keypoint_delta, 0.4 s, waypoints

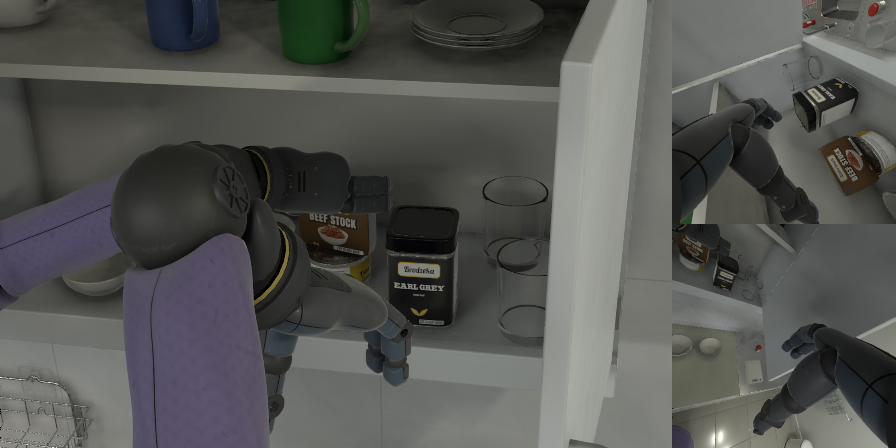R -25 457 591, 0 100 0, 81 0 59, 83, tips 17 -11 104, 26 92 107, 7 92 107. L -31 543 1036, 8 42 90, -100 0 8, 83, tips 17 22 99, 26 -102 100, 7 -102 100. Camera 2232, -2 49 87, 100 4 0

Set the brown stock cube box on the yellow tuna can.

done
